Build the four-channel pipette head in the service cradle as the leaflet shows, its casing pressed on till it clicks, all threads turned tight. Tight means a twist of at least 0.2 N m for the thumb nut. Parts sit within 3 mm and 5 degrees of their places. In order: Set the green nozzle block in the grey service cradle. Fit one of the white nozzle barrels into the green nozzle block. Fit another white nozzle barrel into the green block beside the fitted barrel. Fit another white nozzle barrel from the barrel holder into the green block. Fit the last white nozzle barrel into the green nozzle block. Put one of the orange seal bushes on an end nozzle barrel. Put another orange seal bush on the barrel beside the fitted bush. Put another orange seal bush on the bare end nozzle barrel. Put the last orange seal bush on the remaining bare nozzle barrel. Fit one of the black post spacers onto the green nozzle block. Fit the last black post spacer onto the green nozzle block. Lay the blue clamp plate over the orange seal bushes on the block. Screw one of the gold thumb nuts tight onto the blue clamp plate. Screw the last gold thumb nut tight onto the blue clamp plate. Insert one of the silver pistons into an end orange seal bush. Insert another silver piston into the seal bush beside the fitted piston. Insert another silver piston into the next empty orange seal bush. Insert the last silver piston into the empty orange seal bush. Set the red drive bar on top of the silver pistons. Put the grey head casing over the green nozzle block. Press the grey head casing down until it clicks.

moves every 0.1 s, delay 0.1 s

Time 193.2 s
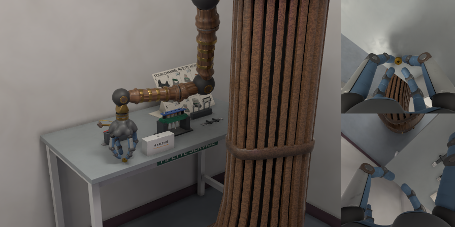C520 R622686820501600500439500579032t500475663i646500657m500526663r354500657e635647722 L442718695500600500439500579036t500528679i527500679m500473679r472500679e538644733

hold
L501506500
L502513500499500500500
L503514500
L503512500
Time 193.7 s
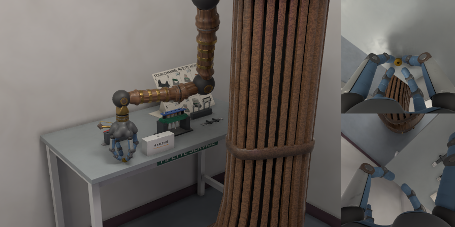C520 R622686820501600500439500579032t500475663i646500657m500526663r354500657e635647722 L442721695500600499439501579036t500528679i527500679m500473679r472500679e538644734

L502507499
hold
hold
Lt500495500i495500500m500505500r505500500
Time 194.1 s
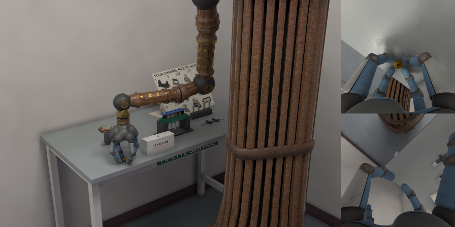C520 R622686820501600500439500579032t500475663i646500657m500526663r354500657e635647722 L442724695500600499439500579036t500528679i527500679m500473679r472500679e538644734

hold
Lt500495500i494500500m500506500r505500500
Lt500495500i494500500m500506500r506500500
Lt500495500i494500500m500506500r505500500
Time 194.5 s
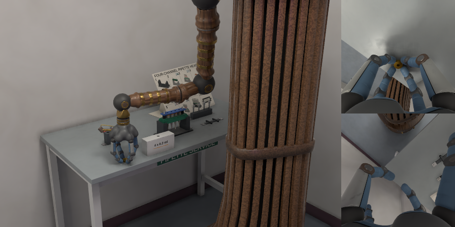C520 R622686820501600500439500579032t500475663i646500657m500526663r354500657e635647722 L442724695500600499439500579024t500522679i521500679m500479679r478500679e538644734

Lt500495500i494500500m500506500r506500500
Lt500497499i496500498m500504498r504500498
Lt500494496i490500494m500510494r510500494
Lt500490494i485500491m500515491r515500491
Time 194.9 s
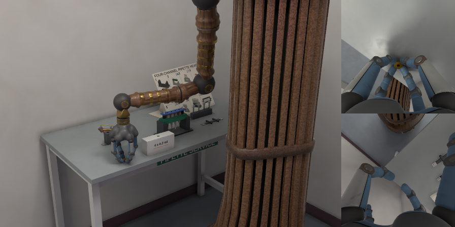C520 R622686820501600500439500579032t500475663i646500657m500526663r354500657e635647722 L442724695500600499439501579020t500520680i519500680m500481680r480500679e538644734

Lt500490494i484500491m500516491r515500491
Lm500515492
hold
hold
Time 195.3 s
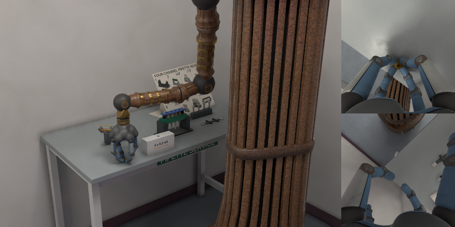C520 R622686820501600500439500579032t500475663i646500657m500526663r354500657e635647722 L442724695500600499439501579019t500520679i519501679m501482679r481500678e538644734

hold
L501493500
L501482500e501500498
L502469502e503499502
L506459507500499500500e504497509
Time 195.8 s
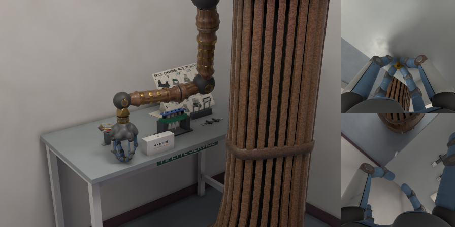C520 R622686820501600500439500579032t500475663i646500657m500526663r354500657e635647722 L442719695500600499439501579019t500520679i519501679m501482679r481500678e539644735

L513458517500497500500e510493519
L521465527500496500500e517488528
L527474535500496499500e523484535
L531481539500495499500e528480537
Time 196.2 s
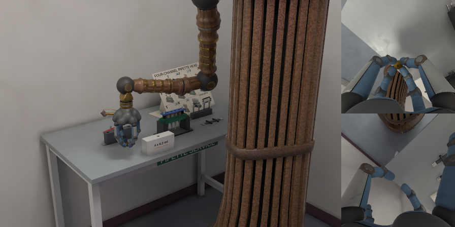C520 R622686820501600500439500579032t500475663i646500657m500526663r354500657e635647722 L449703704499600499436500577019t500520679i519501679m501482679r481500678e546639746

L532485541500494499500e531477537
L532487541500494499500i485499492m499515492r514501493e533474534
L531487540500495499500e534473531
L531487540500495499500e535471528
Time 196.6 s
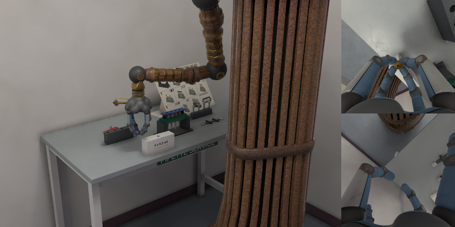C520 R622686820501600500439500579032t500475663i646500657m500526663r354500657e635647722 L462697722500600500430500571019t500520679i519500679m500482679r480500679e561627761

L531487541500495499500e535469526
L531487541500495500500e536468523
L531486540500494500500e536467520
L531486540500494499500e535466516
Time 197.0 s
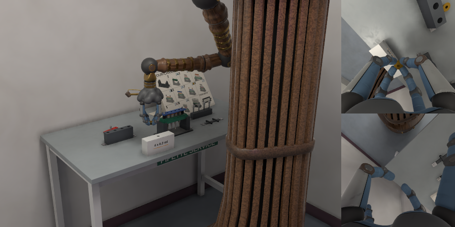C520 R623686820501600500439500579032t500475663i646500657m500526663r354500657e635648722 L476691740500600500424500565019t500520679i519500679m500482679r480500679e577613771

L531487540500495499500e534464514
L530488540500495500500e534463511
L530487540500495500500e533463509
L530486540500495500500e531463507
